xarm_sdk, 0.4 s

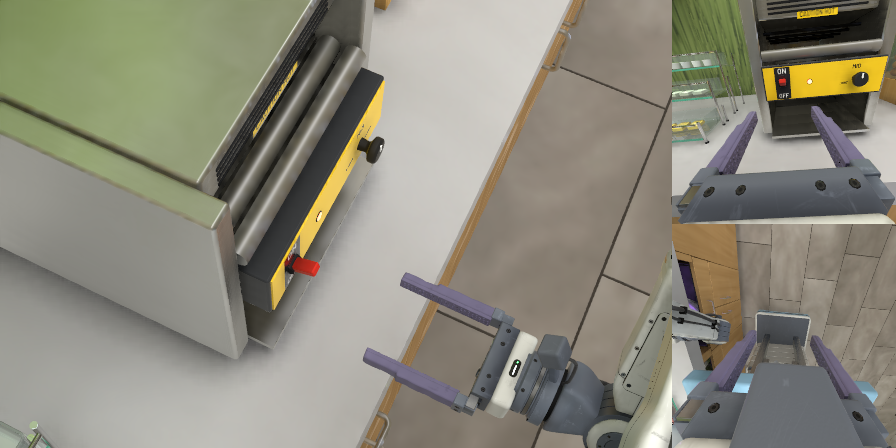R 542 15 1154, 0 0 -100, 0 -100 0, 80. L 480 441 1005, 0 100 0, 100 0 0, 80. Camera 112 362 1948, 42 17 -89, 43 -90 3
right.set_servo_cartesian([541.8, 15.1, 1154.0, 180.0, 0.0, 0.0])
right.set_gripper_position(850)
left.set_servo_cartesian([479.5, 441.3, 1004.8, -29.6, -89.9, -60.6])
left.set_gripper_position(850)

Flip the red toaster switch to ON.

finish()
